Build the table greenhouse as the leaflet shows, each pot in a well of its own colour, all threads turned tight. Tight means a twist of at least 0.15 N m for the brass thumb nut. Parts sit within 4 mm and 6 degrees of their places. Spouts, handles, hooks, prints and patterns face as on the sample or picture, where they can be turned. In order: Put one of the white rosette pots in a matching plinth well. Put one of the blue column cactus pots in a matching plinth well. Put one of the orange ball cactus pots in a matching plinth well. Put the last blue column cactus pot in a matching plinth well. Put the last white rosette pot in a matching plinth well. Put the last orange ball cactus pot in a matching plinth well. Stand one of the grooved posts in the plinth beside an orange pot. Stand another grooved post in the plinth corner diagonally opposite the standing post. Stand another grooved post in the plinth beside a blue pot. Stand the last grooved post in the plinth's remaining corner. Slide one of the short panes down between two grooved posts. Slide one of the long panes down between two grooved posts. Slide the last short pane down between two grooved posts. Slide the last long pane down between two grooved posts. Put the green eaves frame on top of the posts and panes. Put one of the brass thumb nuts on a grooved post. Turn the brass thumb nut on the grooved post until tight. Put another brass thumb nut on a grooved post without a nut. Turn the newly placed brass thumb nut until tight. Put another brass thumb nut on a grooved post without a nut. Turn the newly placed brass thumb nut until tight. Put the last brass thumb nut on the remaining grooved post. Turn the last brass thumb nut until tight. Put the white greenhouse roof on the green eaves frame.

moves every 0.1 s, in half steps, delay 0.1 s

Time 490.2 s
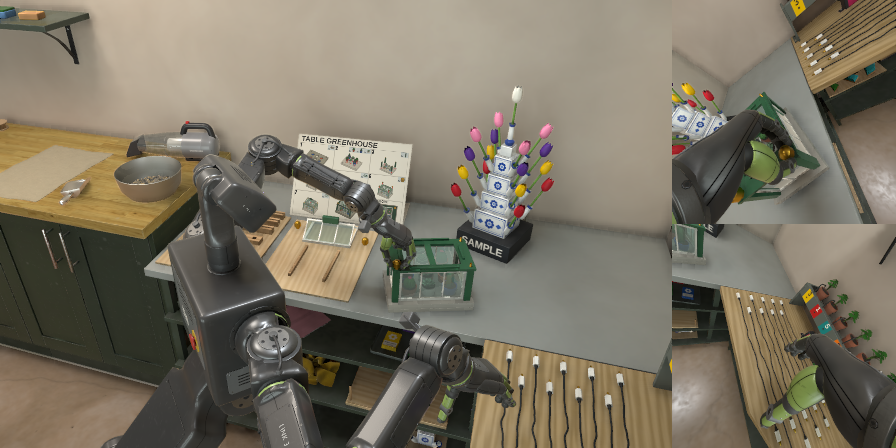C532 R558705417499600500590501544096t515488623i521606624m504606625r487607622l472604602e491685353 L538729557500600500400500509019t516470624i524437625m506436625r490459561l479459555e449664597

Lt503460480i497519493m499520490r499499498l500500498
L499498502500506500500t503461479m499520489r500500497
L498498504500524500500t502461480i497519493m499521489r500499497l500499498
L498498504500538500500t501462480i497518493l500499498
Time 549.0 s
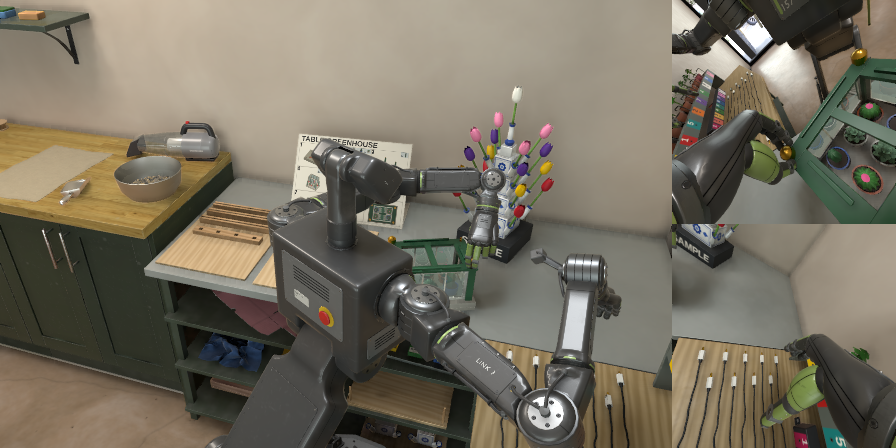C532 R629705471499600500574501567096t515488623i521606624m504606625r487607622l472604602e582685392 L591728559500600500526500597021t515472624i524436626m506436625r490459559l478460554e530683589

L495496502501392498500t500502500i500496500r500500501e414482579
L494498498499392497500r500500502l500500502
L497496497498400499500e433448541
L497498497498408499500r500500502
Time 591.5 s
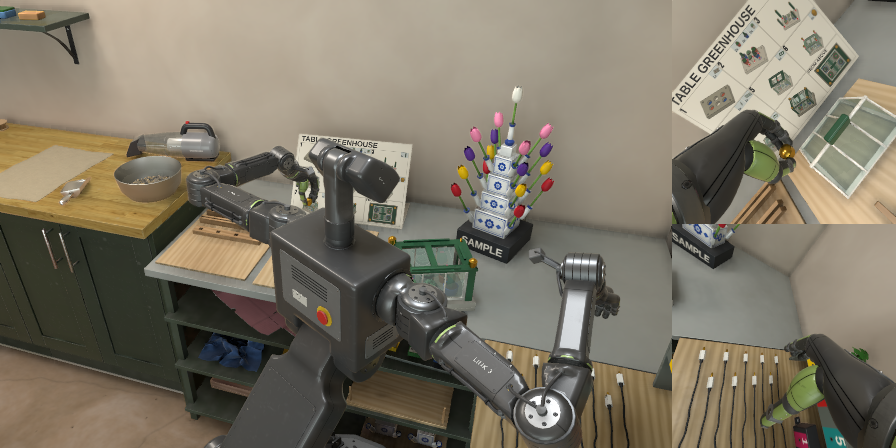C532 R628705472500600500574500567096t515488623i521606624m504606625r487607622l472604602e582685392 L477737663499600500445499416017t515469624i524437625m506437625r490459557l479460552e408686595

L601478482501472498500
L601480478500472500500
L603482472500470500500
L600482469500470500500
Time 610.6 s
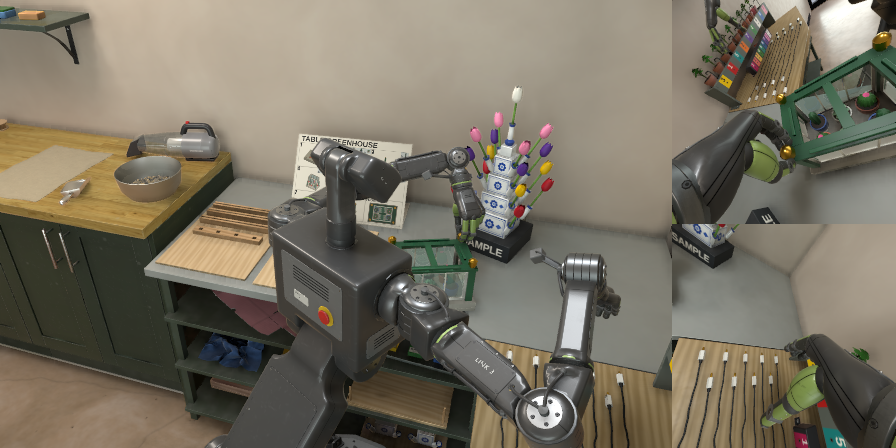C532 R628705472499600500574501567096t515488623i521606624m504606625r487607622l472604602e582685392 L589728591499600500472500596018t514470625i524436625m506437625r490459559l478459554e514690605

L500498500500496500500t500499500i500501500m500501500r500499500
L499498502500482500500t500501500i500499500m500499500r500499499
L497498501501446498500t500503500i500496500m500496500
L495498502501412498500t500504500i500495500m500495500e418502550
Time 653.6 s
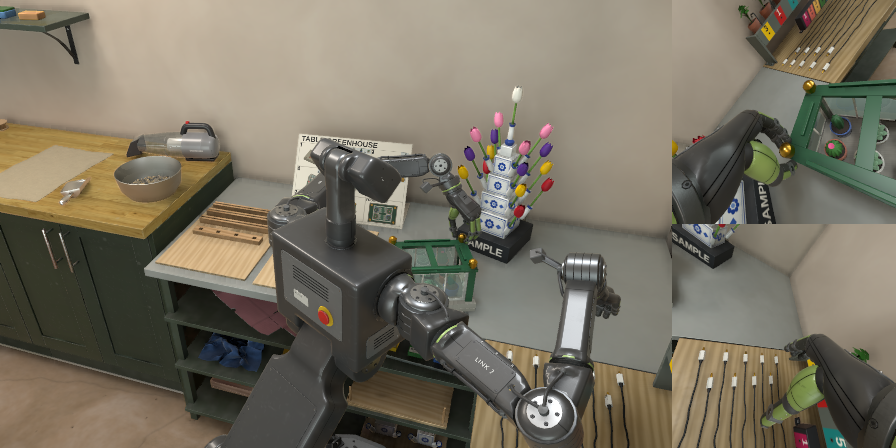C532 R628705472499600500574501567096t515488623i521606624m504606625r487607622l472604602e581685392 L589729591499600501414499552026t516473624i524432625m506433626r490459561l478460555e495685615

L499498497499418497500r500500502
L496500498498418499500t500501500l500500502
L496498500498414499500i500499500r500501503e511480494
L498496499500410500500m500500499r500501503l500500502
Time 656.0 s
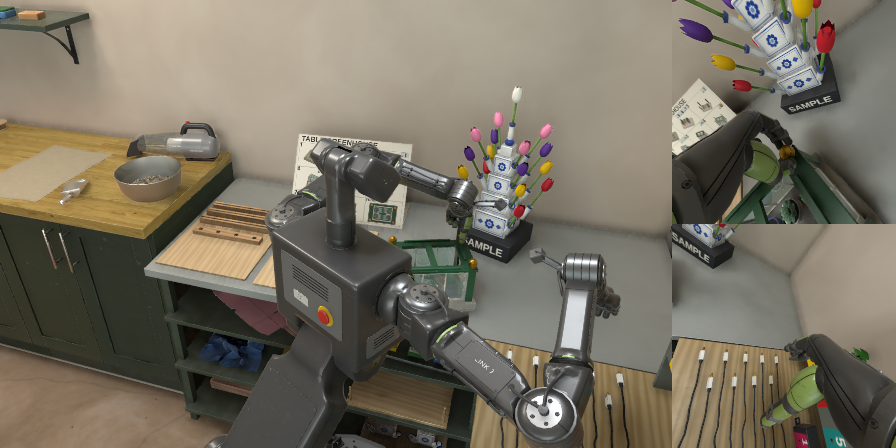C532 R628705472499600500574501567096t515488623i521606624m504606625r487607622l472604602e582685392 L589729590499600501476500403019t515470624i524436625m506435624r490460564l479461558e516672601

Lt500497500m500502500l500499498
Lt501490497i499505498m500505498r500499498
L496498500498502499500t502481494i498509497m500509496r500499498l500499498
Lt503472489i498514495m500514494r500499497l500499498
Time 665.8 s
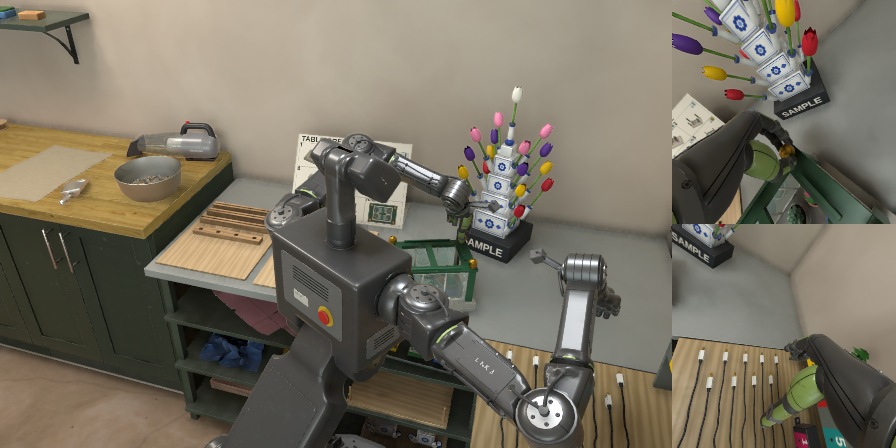C532 R628705472499600500574501567096t515488623i521606624m504606625r487607622l472604602e582685392 L589729590500600500458500409014t518467624i524437625m505439625r490458557l478458552e511665603

Lt497477491m501509496
Lt497478491i499511496r500499499
L498498499500504500500t497479492
L498498499500524500500t496479492m500508496
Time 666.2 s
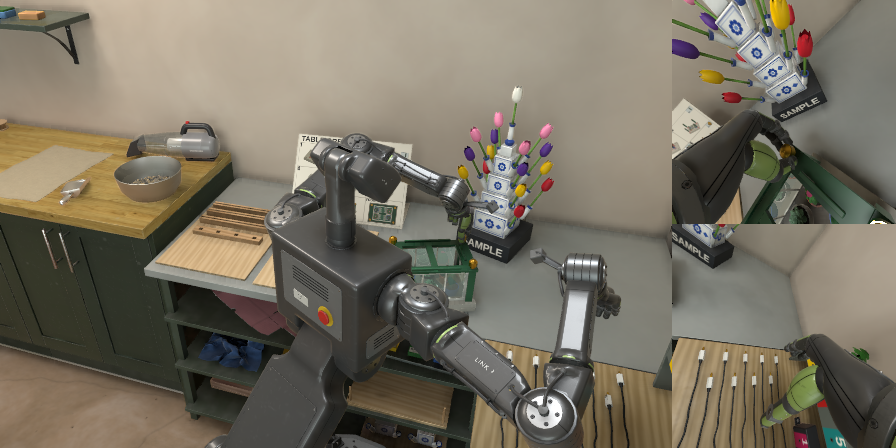C532 R628705472499600500574501567096t515488623i521606624m504606625r487607622l472604602e582685392 L589729590499600501456500410014t518467624i524437625m506439625r490457556l478458551e511665603

L498498499500540500500
L497498501498532499500e477498514
Lt494477491i498512496m500509496
Lt494475490i497513496m500510496
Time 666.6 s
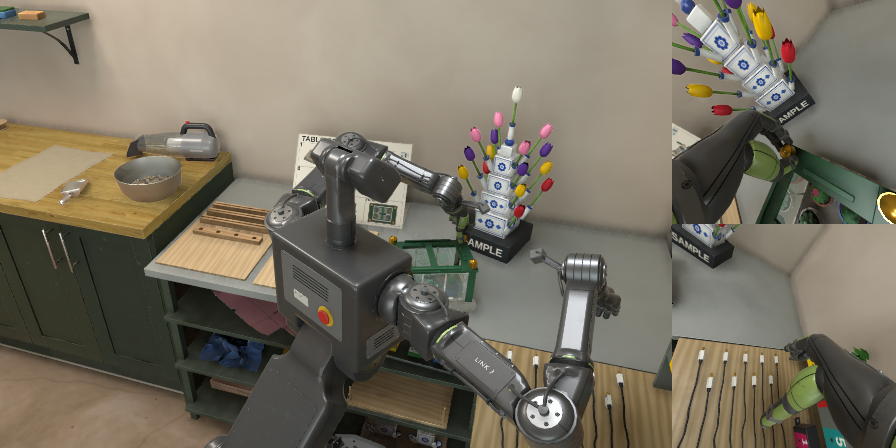C532 R628705472499600500574501567096t515488623i521606624m504606625r487607622l472604602e582685392 L589729590499600500439500421014t520467624i524437625m505439624r490457556l478458551e507665606

Lt493474489i497514495m500511495
Lt496480493i498511497m500508497
Lt498493498i500504499m500503499
Lt500501500i501499500m500499500
Lt500503500i501497500m500497500
Lt499505500i500495500m500495500
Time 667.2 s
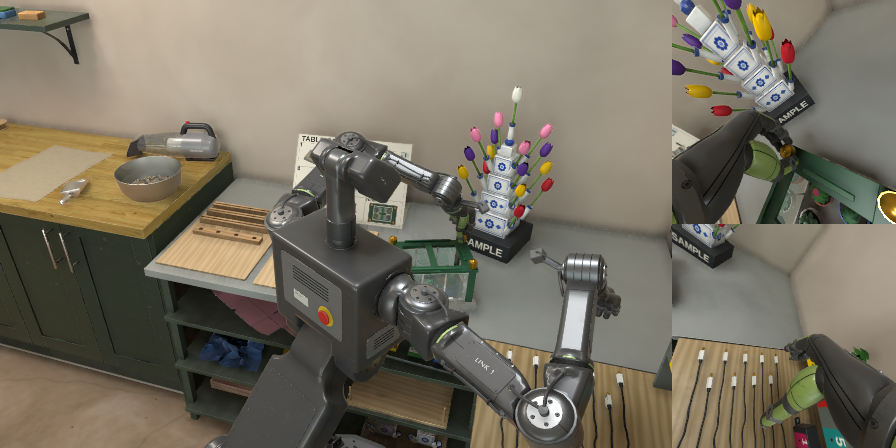C532 R628705472499600500574501567096t515488623i521606624m504606625r487607622l472604602e582685392 L589729590499600500439500421017t521468624i524435625m505438625r490457556l478458551e507665606

Lt496507500i500494500m501493500r500500503l501502502
Lt496506500i500498500r500501504l501503503
Lt496503500r500502507l500501504
Lr500501504l500501503
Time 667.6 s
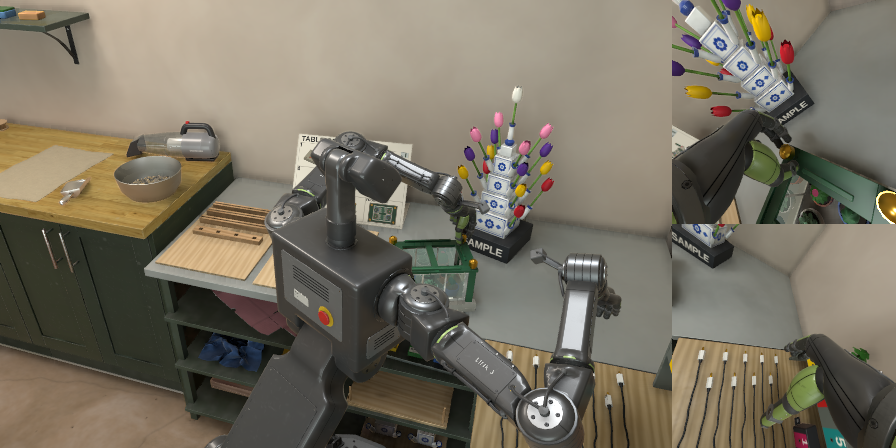C532 R629705472499600500574501567096t515488623i521606624m504606625r487607622l472604602e582685392 L589729590499600500438500421030t517475624i524431625m506431625r490459560l478461554e506665606

Li499500500r499499503
Lr500500502l501500502
Lt499500500r500500502l501500502
hold
Lr500501501l500500502
Lr500501501
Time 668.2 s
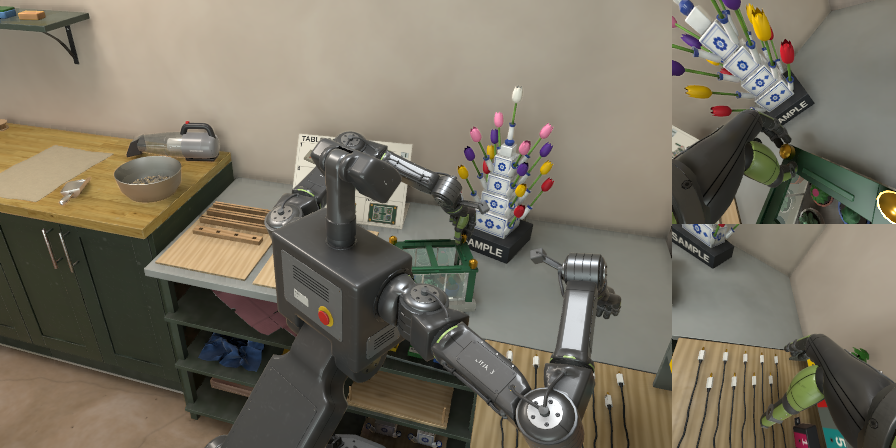C532 R629705472499600500574501567096t515488623i521606624m504606625r487607622l472604602e582685392 L589729590499600500438500421030t515476624i523431625m506431625r490459565l479461559e506665606

Lr500501501l500500502
L495498502
Lr500500501
hold
hold
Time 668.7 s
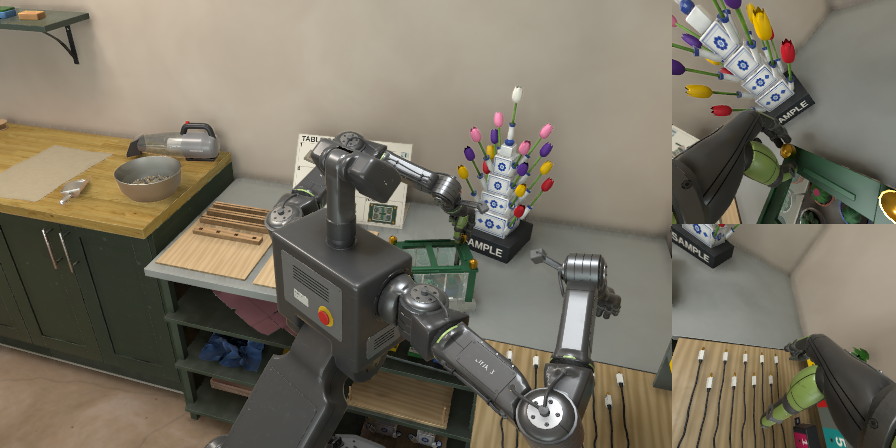C532 R629705472499600500574501567096t515488623i521606624m504606625r487607622l472604602e582685392 L589729590499600500438500421030t515476624i523431625m506431625r490460566l479461560e506665606

L499496497500494500500t500499500m501501500
L501496498500482500500
L501496498500450500500
L500498500500418500500
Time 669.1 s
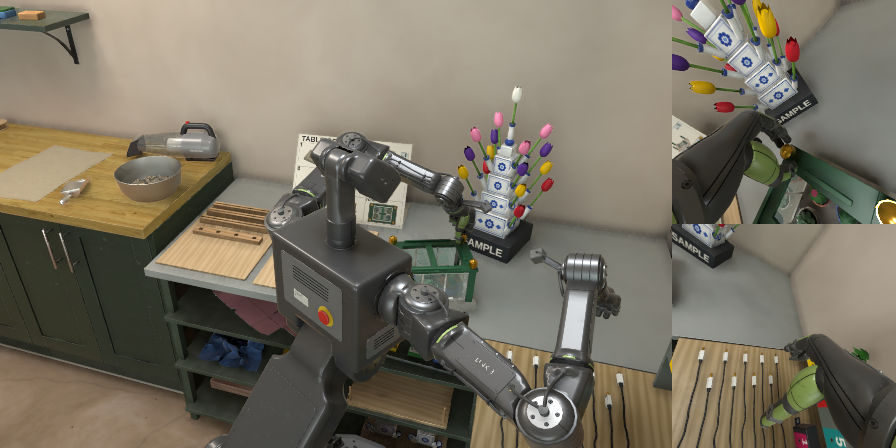C532 R628705472499600500574501567096t515488623i521606624m504606625r487607622l472604602e582685392 L589729590499600500448500415029t515475624i523431625m507431625r490460566l479461560e508665605

L498498499500404500500e572504444
L498498499500408500500
L496498498500440500500
hold
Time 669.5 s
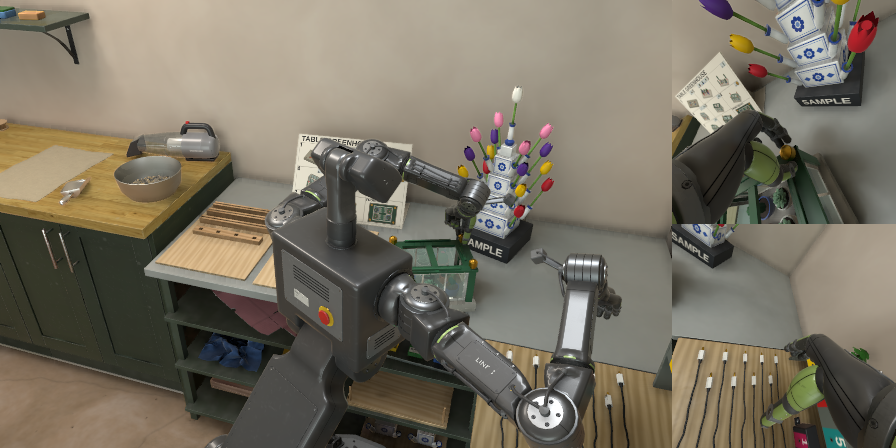C532 R629705471499600500574501567096t515488623i521606624m504606625r487607622l472604602e582685392 L590729590499600500510500401029t515475624i523431625m507432625r490460566l479461560e521666595

hold
hold
L499498502503506499500t500495500i500505500m500504500
L502498501502518501500
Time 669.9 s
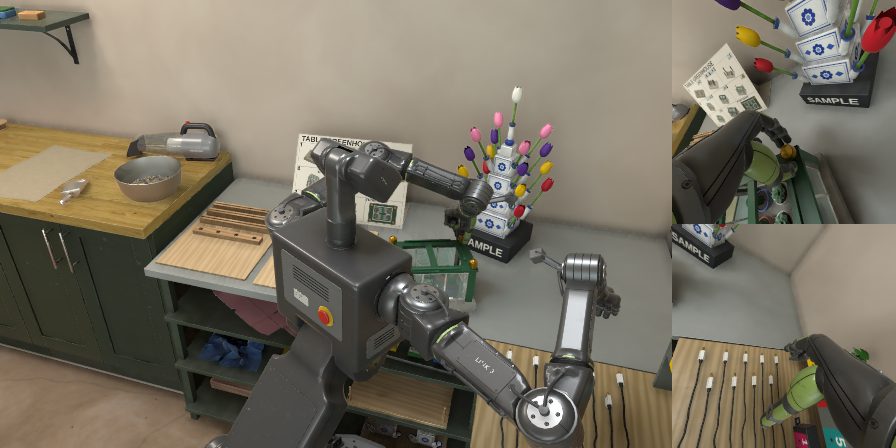C532 R628705472499600500574501567096t515488623i521606624m504606625r487607622l472604602e582685392 L589729590500600501513501401027t515474624i523432625m507432625r490460566l479461560e523667593

L500498500500552500500t500495500i500505500m500504500
L497498501498576499500t500499500i500501500m499500500e447484543
L495496502500556500500t500494498i500502499m499502499r500500498l500500498
L496498500501522498500r500500497l501500497
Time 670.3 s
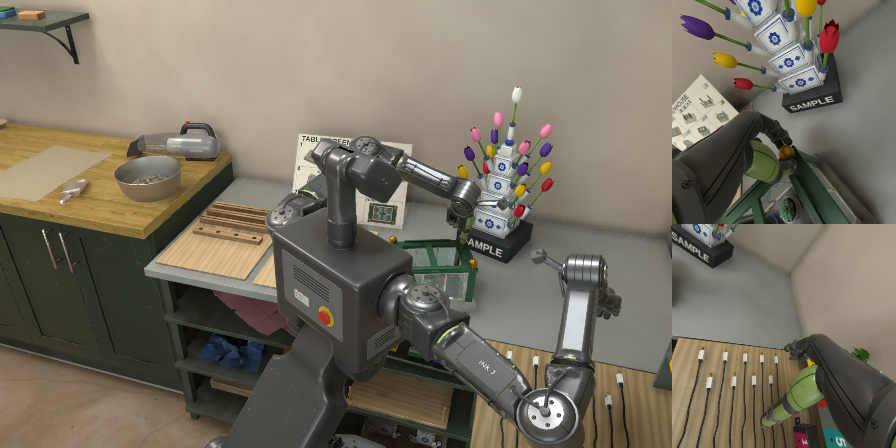C532 R628705472499600500574501567096t515488623i521606624m504606625r487607622l472604602e582685392 L589729590499600500472500404020t515471624i523436625m506435625r490460566l479461559e515665600

Lt500493498i500503499m500503499r500500497
L498498499500500500500t500495499r500500497l501499497
Lr500500497
Lt500497500m500501500r500500497l500500498
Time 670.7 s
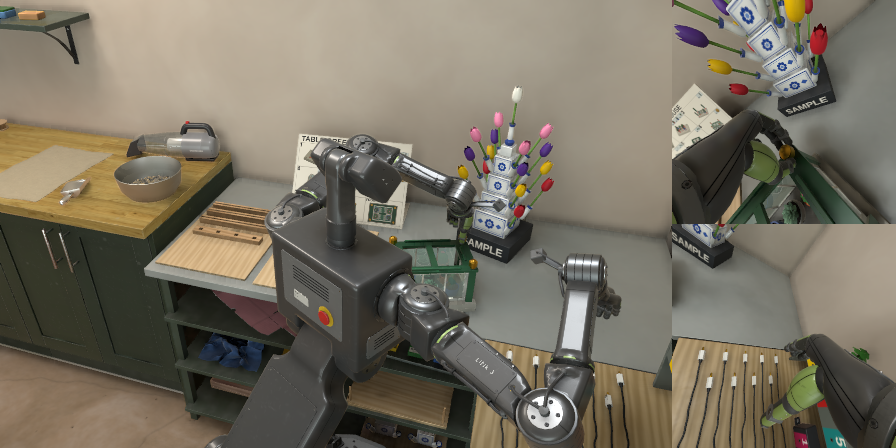C532 R629705471499600500574501567096t515488623i521606624m504606625r487607622l472604602e582685392 L590729590499600501471500404018t515469624i524437625m506437624r490460562l479460556e515665600

Lr500499498l500499498
Lt501497499l500499499
L496498500
L496498500500502500500
hold
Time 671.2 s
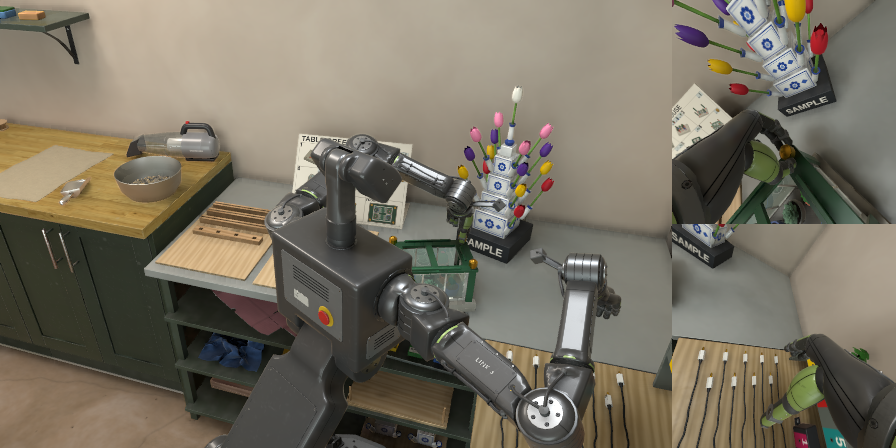C532 R629705472499600500574501567096t515488623i521606624m504606625r487607622l472604602e582685392 L589729590499600500470500405018t516470624i524437625m506437625r490459560l479459554e514665600

hold
L494498499500502500500t500494498i499504499m500502499r500500501l500500501
Lt501483495i498509498m500507497
L496498500500502500500t502472489i498515495m500513494r499499499l500500499
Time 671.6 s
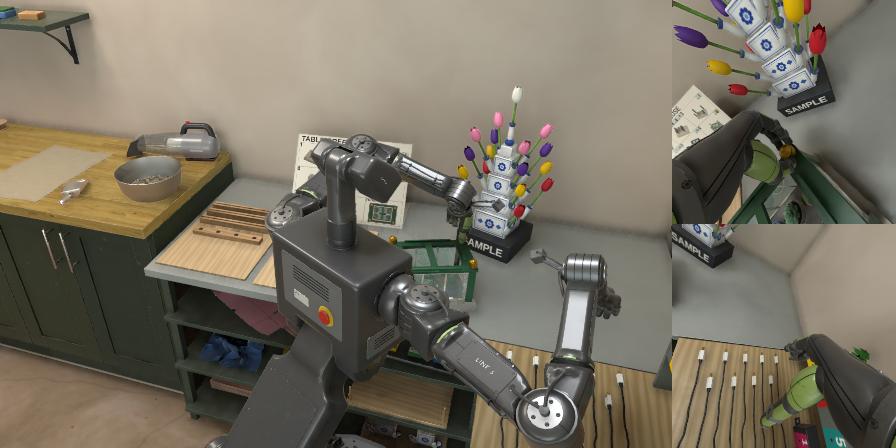C532 R629705472499600500574501567096t515488623i521606624m504606625r487607622l472604602e582685392 L589729590499600500469500405017t516469624i524436625m506437624r490459560l479459554e514665600

L496498500500506500500t504463482i497521492m499517492r499499498
L496498500500522500500t505462480i496522491m499518491r500499497l500499498
L496498500500538500500t504462480i496522491m499519491l500499498
L495496502500528500500m500518491r500499498l500499498
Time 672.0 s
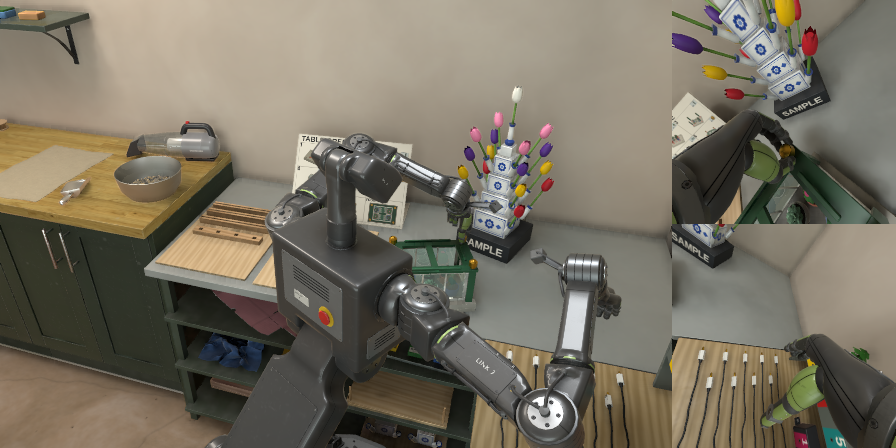C532 R629705471499600500574501567096t515488623i521606624m504606625r487607622l472604602e582685392 L589729590499600501458500409013t517466623i523437625m505439624r490458558l478459553e512665602

Lt502464481m501516492r500499498
L497496501501502498500t500468484i494520492m502512494
Lt498472487i494517493m502510495
Lt497475490i496515495m502508496
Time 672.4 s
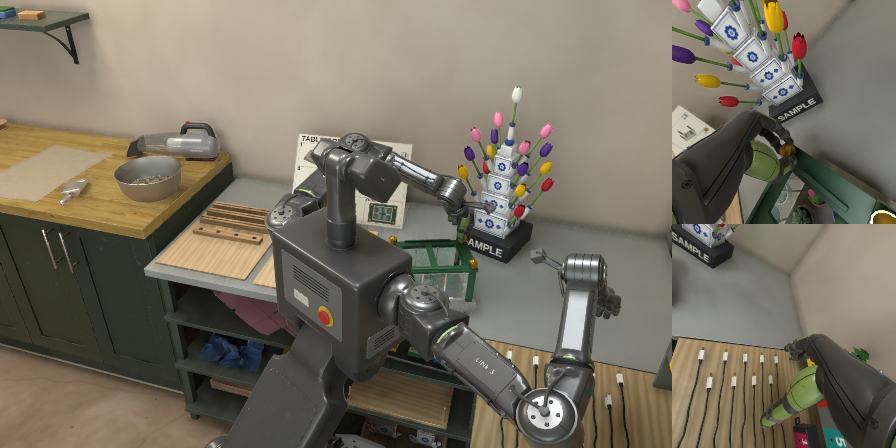C532 R629705472499600500574501567096t515488623i521606624m504606625r487607622l472604602e582685392 L589729590500600501450501413012t519466623i524437625m504441623r490457556l478458551e509665604

L497498501500502500500t497479492i498513496m502507497
L497498501500516500500t496482494m501506498
L497498501500528500500t496481493
L497498501500522500500t495482493
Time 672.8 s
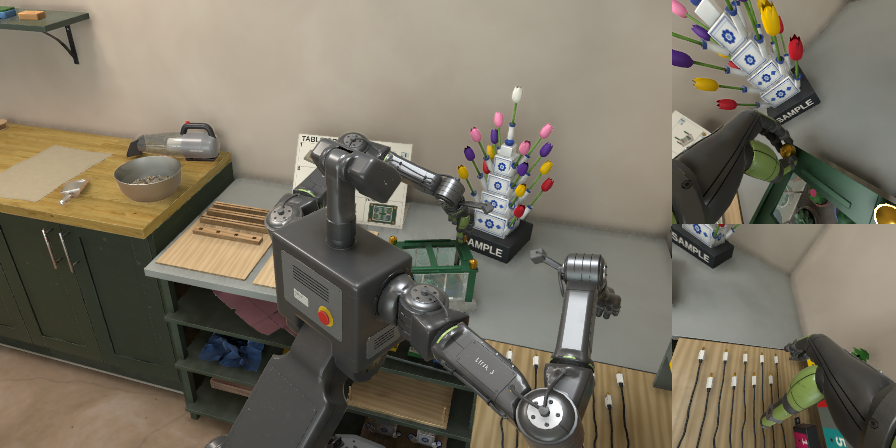C532 R628705472499600500574501567096t515488623i521606624m504606625r487607622l472604602e582685392 L589729590500600501444501417013t519467624i525437626m505440624r490457556l478458551e508665605

Lt493482493m501505497
Lt493480493i497515495
Lt493478491i497516494m501507497
L498498499498504499500t493476490i496517494
L498498499500516500500t492476490
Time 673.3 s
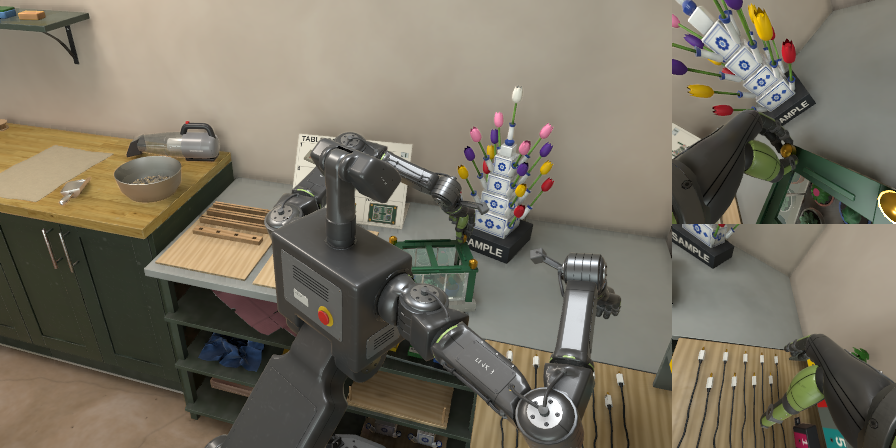C532 R629705472499600500574501567096t515488623i521606624m504606625r487607622l472604602e582685392 L589729590500600501439501421013t520467624i525437626m506441624r490457556l478458551e506666606

L498498499500528500500e483498510
L498498499500522500500t491476490
hold
Lt490477491i498517494
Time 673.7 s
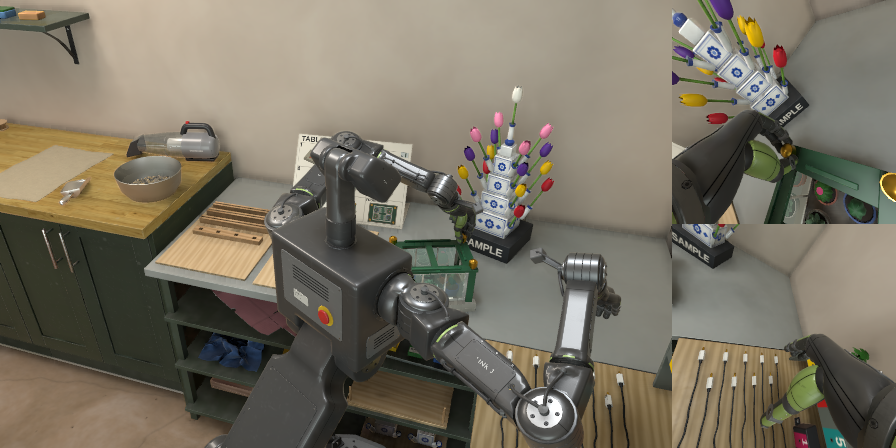C532 R628705472499600500574501567096t515488623i521606624m504606625r487607622l472604602e581685392 L589729590500600501429500429013t520467624i524436626m506441624r490457556l478458551e504666608

L498498499500502500500
L498498499500504500500t489478491i498516494m500506497
L500500500500518500500t489479491
L500500500500530500500t488480492i497515495m501505498
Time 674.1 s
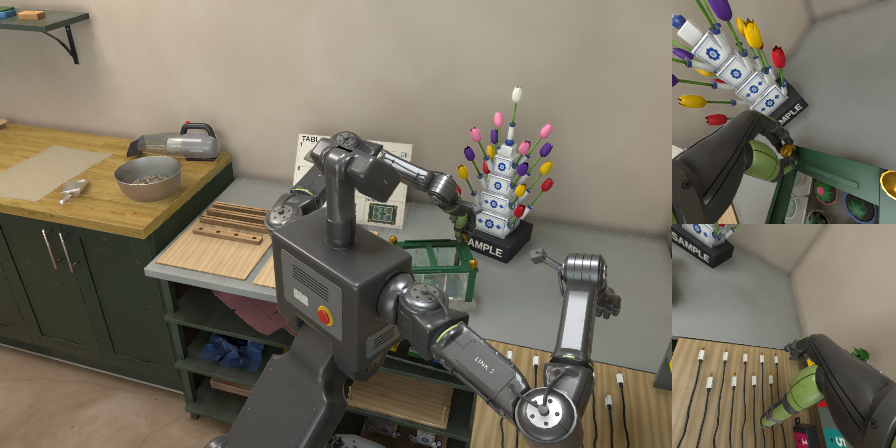C532 R629705472499600500574501567096t515488623i521606624m504606625r487607622l472604602e581685392 L589729590499600501428500431013t520467624i525437625m505441624r490457556l478458551e503666608

L498498499500522500500i497514495
Lt488479491
hold
hold
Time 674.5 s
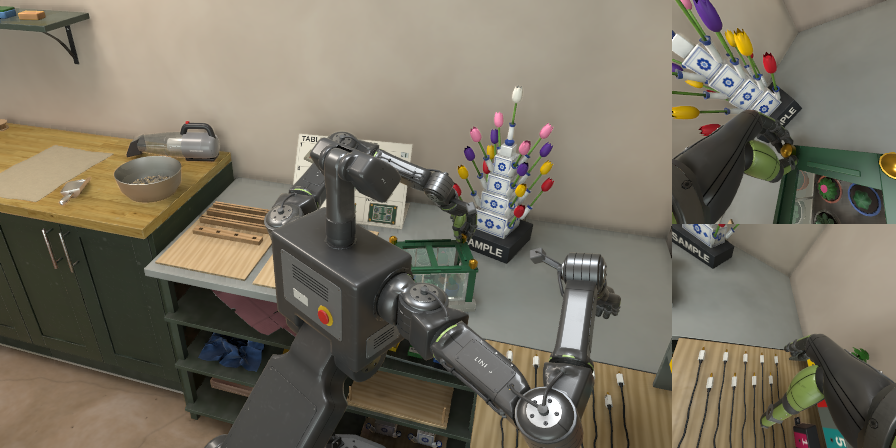C532 R628705472499600500574501567096t515488623i521606624m504606625r487607622l472604602e581685392 L589729590499600501420500440013t519467624i525437626m506441624r490457556l478458551e501667609

Lt494490497i498507498m500503499
Lt501500500i500501500m500501500
Lt500502500i500498500m500498500
L498500499t500504500i500496500m500495500
Lt497506500i499494500m501492501r500501502l500501501
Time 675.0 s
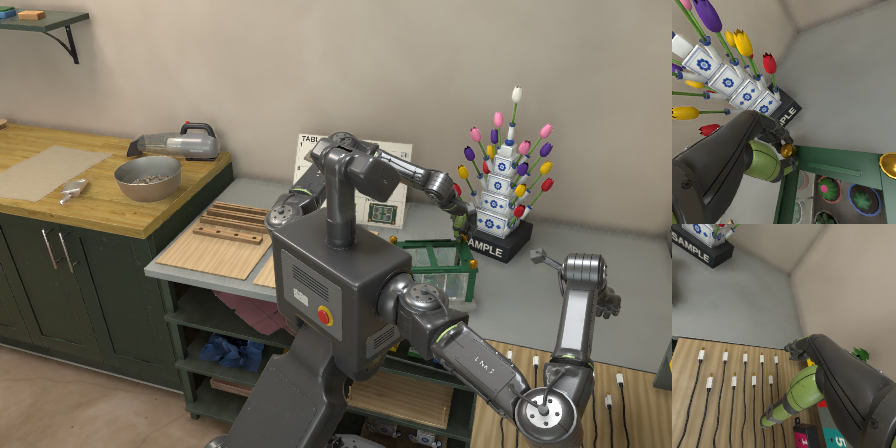C532 R628705472499600500574501567096t515488623i521606624m504606625r487607622l472604602e581685392 L589729590499600501420500440017t520469624i525435626m505440624r490457556l478458551e501667609

Lt496507500m501490501r500500504l501502505
Lt496504500i499499500m501492501r500501504l500501503
Lm500497500r500503504l501502503
Lm500501500r500502504l501502503
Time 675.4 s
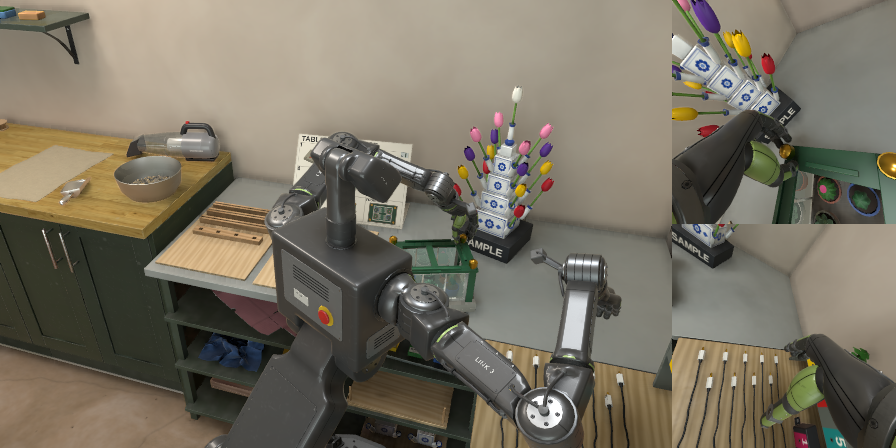C532 R629705471499600500574501567096t515488623i521606624m504606625r487607622l472604602e581685392 L589729590499600501420500441031t516476624i524430626m506430625r490458560l478460555e501667609

Lr500502503
Lr500500502l500500502
Lr500500502
Ll500500501
L498488499m500499500r500500502l500500502
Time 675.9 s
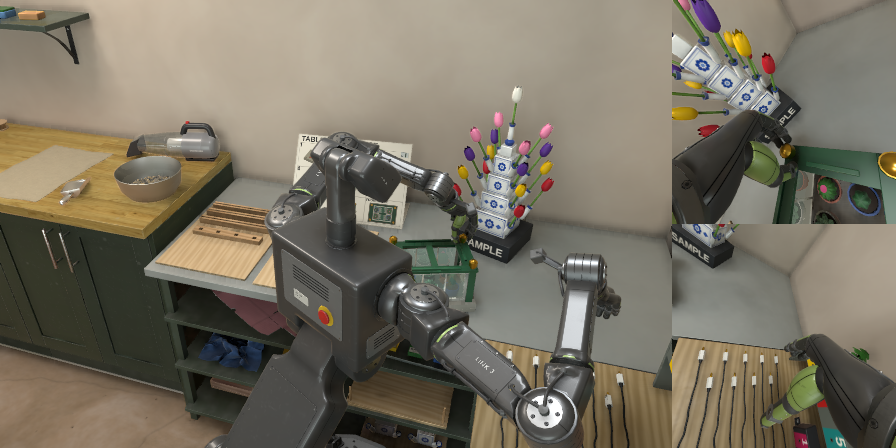C532 R629705472499600500574501567096t515488623i521606624m504606625r487607622l472604602e581685392 L589729590499600501420500440030t516476624i524431626m506431625r490460565l479461558e501667609

L496472498
L496450494500504500500
L497432486500508500500e493464491
L498430464498514499500
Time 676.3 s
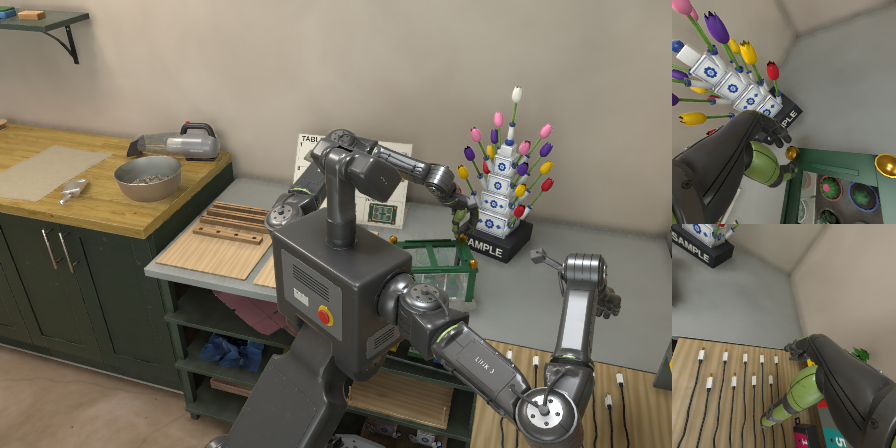C532 R629705472499600500574501567096t515488623i521606624m504606625r487607622l472604602e581685392 L589722589499600501418500442030t516476624i524431626m506430625r490460566l478461560e500665609

L501446437500524500500
L502472418500532500500
L505498413500536500500
L503516416498536499500
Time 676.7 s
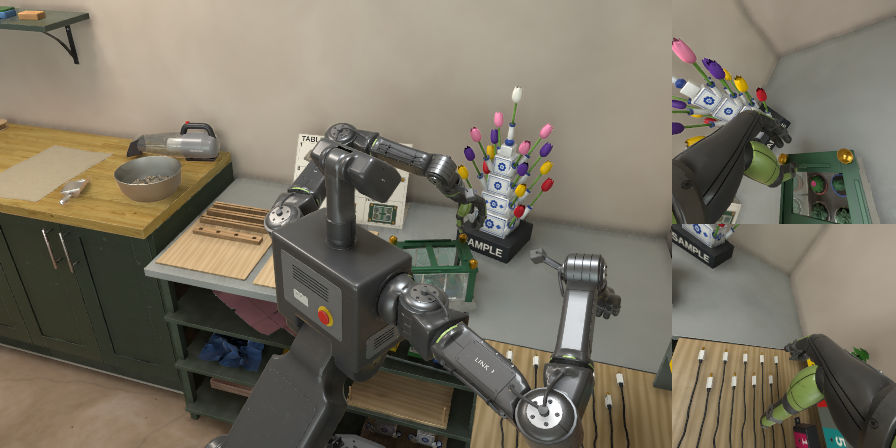C532 R629705471499600500574501567096t515488623i521606624m504606625r487607622l472604602e582685392 L590713572499600501408500462030t516476624i524431626m506430625r490460566l478461560e503659606

L502526423498532499500e527508488
L501532437498526499500
L500532459500516500500
L499524478500508500500
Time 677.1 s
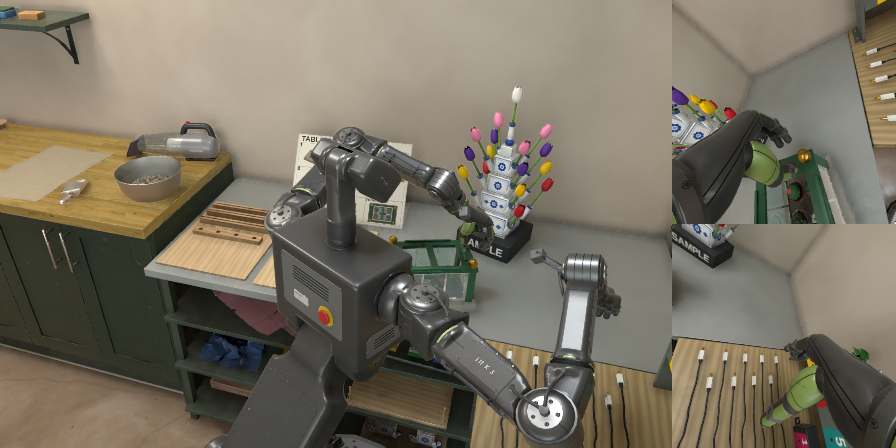C532 R629705472499600500574501567096t515488623i521606624m504606625r487607622l472604602e582685392 L591720559500600500402500480030t516476624i524431626m506430625r490460566l478461560e508662604

hold
L497500501
hold
hold
L497512501
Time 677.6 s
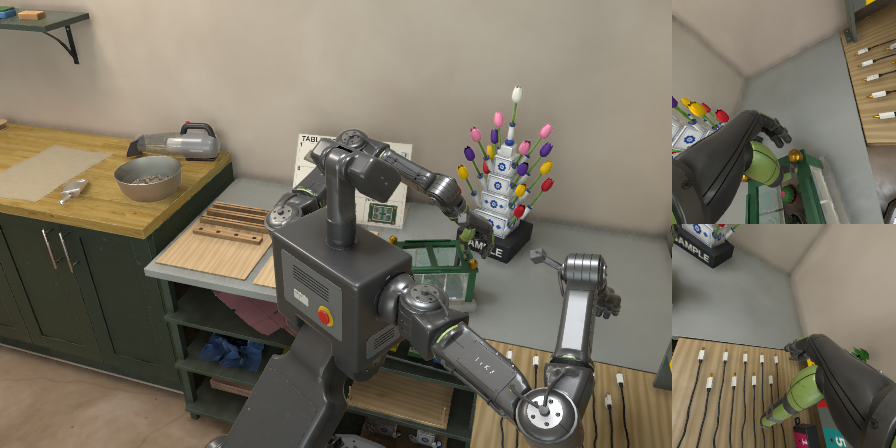C532 R628705472499600500574501567096t515488623i521606624m504606625r487607622l472604602e582685392 L591721558500600500402500481030t516476624i524431626m506430625r490460566l478461560e509663604

L499528502
L499534502
L497528501
L497516501
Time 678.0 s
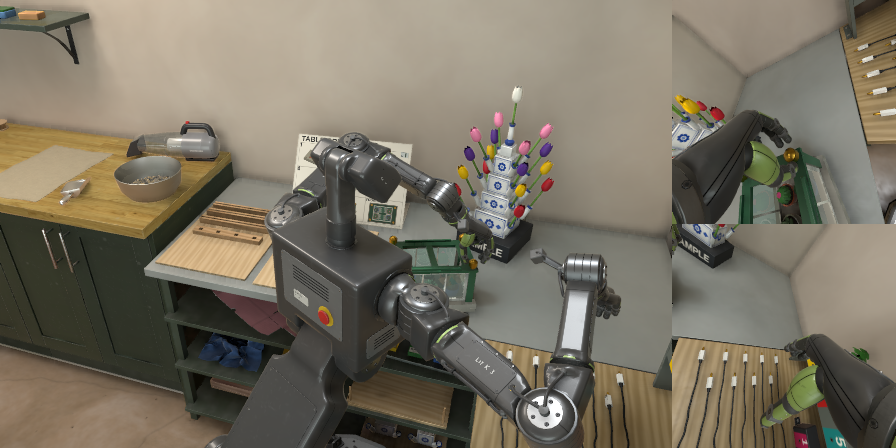C532 R629705472499600500574501567096t515488623i521606624m504606625r487607622l472604602e582685392 L591727558499600500402499481030t516476624i524431626m506430625r490460566l478461560e510666604

hold
hold
hold
L494498498501494498500t499499500m500501500
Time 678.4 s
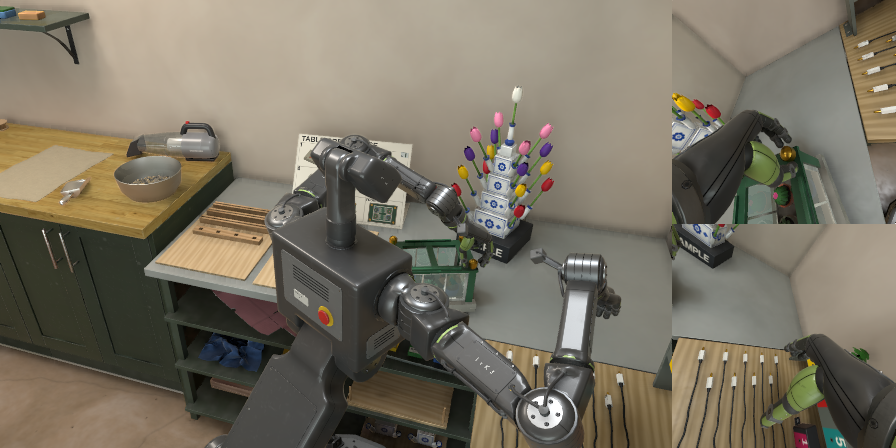C532 R629705472499600500574501567096t515488623i521606624m504606625r487607622l472604602e582685392 L591729558500600500402500481030t516476624i524431626m506430625r490460566l478461560e510667604

L493498497500482500500
L494498499500452500500e526482474
L497498501498422499500
L498498499498410499500
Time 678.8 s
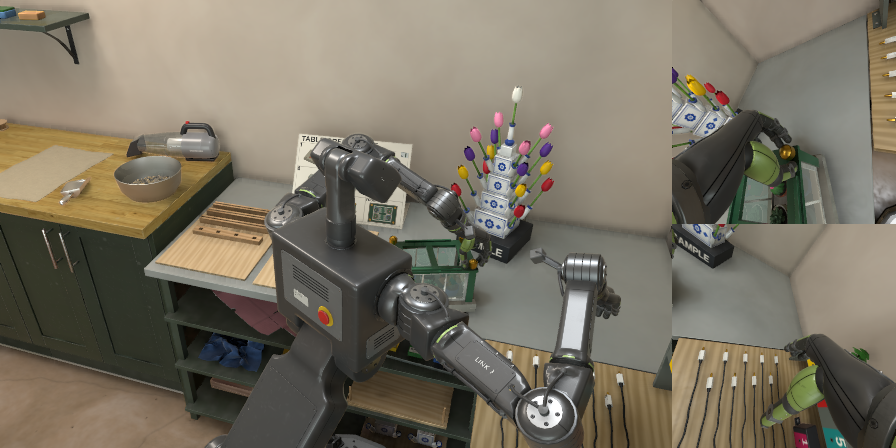C532 R628705472499600500574501567096t515488623i521606624m504606625r487607622l472604602e582685392 L590729558500600499413500450029t515475624i524431626m506431625r490460566l478461560e515665599

L498496499500412500500e558488440
L498496499502444501500
hold
hold
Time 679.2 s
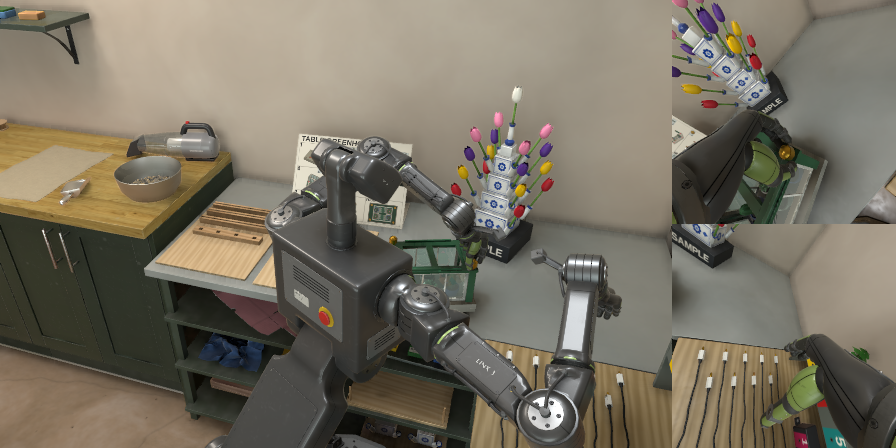C532 R629705471499600500574501567096t515488623i521606624m504606625r487607622l472604602e582685392 L591728558500600500442500419029t515475624i524431626m506431625r490460566l478461560e523663592

hold
L497498501500506500500t500496500i500507499m500504500
L499498502500516500500
L499500502500538500500t500496500i500505500m500504500
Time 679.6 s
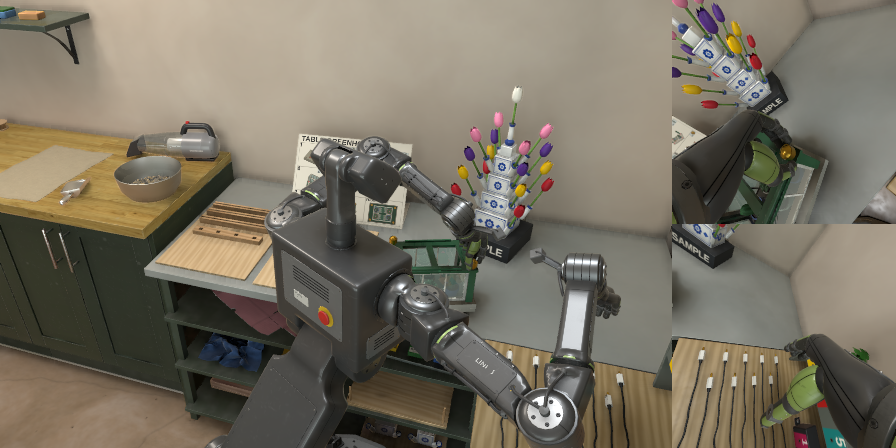C532 R628705472499600500574501567096t515488623i521606624m504606625r487607622l472604602e582685392 L591728558500600500439500421024t515473624i524435625m506433625r490460566l478461560e523663592

L497500501500556500500t500499500i499500500m500499500
L495498502501542498500t500496499i499501500m500501500r500499498l500499498
Lr500500497l501500498e490496509
Ll501500497
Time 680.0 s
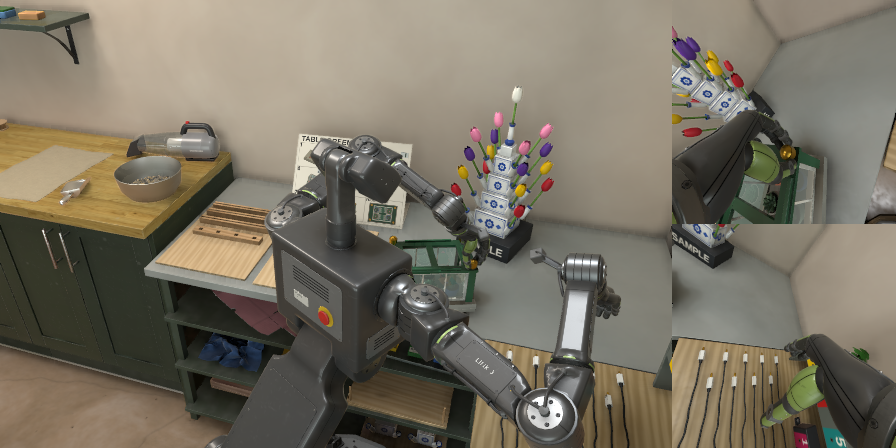C532 R628705472499600500574501567096t515488623i521606624m504606625r487607622l472604602e582685392 L590729558500600500418500442020t515470624i523436626m506435625r490460564l479461558e517664598

Li500503499r500500497l501500498
Ll500499498
L497498503498500499500
L495498502497502501500m500501500r499499499l500499499
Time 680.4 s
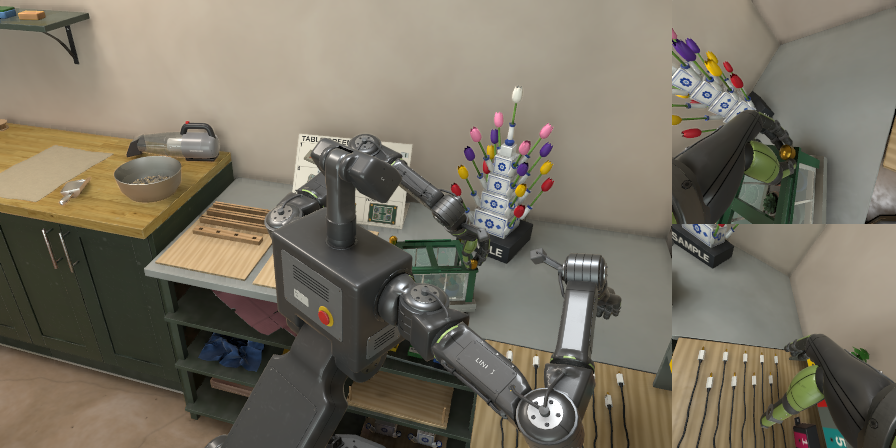C532 R629705471499600500574501567096t515488623i521606624m504606625r487607622l472604602e582685392 L591729558500600500418500442019t515470624i524437625m506436625r491460562l479460556e517664598

hold
L497498503500502500500
hold
hold
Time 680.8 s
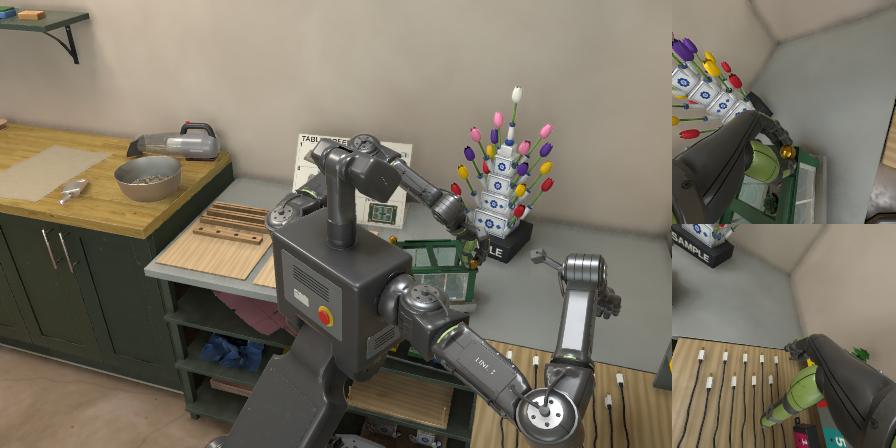C532 R629705471499600500574501567096t515488623i521606624m504606625r487607622l472604602e582685392 L590729558500600499417500443019t516470624i524437625m506436625r490459561l479460555e516664598

Lt500493499i499505499m500502499
L496498500500502500500t501480494i498511497m500509497
Lt503466485i497518493m499515493r500499498l500500499
L497498501500504500500t505460479i497523490m499518490r500499497l500500498
L497498501500522500500m499518491l500499498
L497496501501538498500t504467485i496520493m500515494r500499497l500499498
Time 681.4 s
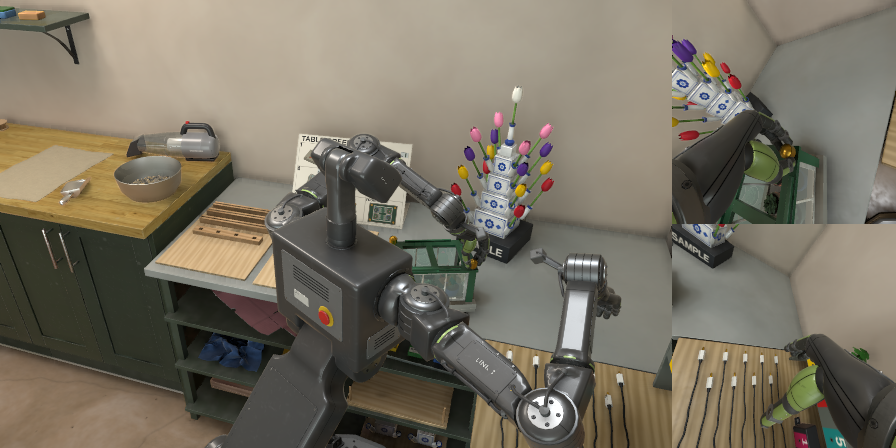C532 R629705472499600500574501567096t515488623i521606624m504606625r487607622l472604602e582685392 L590729558499600500416499446012t515466623i527438625m505441623r490458559l478460554e514665600

L499496497501530498500t505471487m501506498l500499498
L500496496500514500500t503472487i493518493m501502499r500499498
Lt502476490i495518494m501500500l500500499
Lt500482493i496515495m501497501
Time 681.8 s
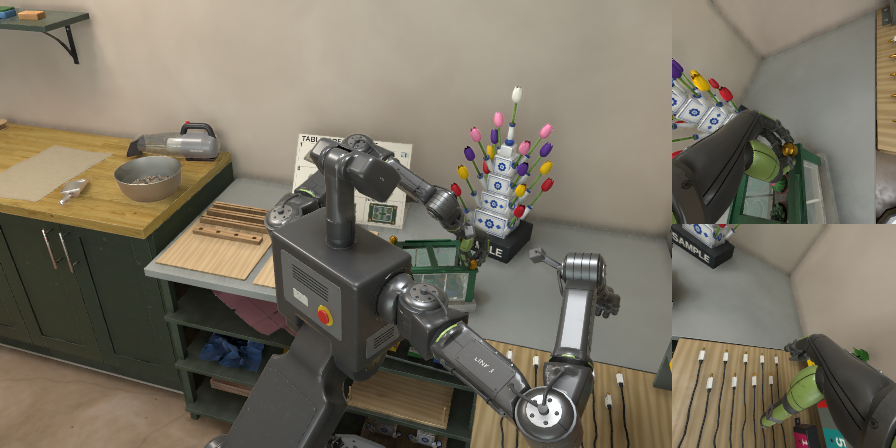C532 R628705472499600500574501567096t515488623i521606624m504606625r487607622l472604602e582685392 L590729559500600500408500461010t517466623i526436626m505446622r490457557l478458552e512665602

Lt500487496i496513496m501496502
Lt500493498i498506498m500498501
Lt500499500i501500500m500501500
Lt500502500i501498500m500498500
Lt500503500i500496500m500496500
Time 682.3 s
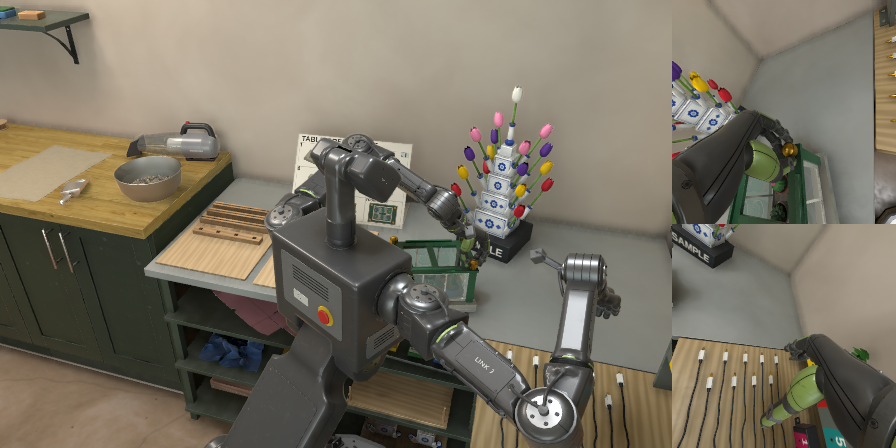C532 R628705472499600500574501567096t515488623i521606624m504606625r487607622l472604602e581685392 L590729559500600500408500462014t517468624i526434626m505445623r490457556l478458551e512666602

Lt499507500i499494500m500490501r500501502l501501502
Lt499507500i498497499m501487502r500501504l500501503
Lt499505500i499500499m501486503l500501503
Lt499502500i499502500m501494502r500501506l501501505
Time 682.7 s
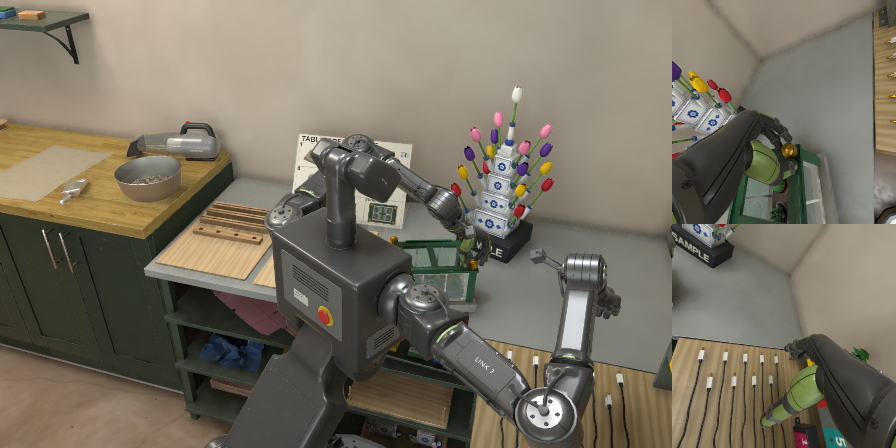C532 R629705472499600500574501567096t515488623i521606624m504606625r487607622l472604602e581685392 L590729558500600500408500462027t516474624i525429626m505435623r490458558l478459553e512666602

Lm500500501
Lr500501504l501501504
Lr500500502l500500502
Lr500500502
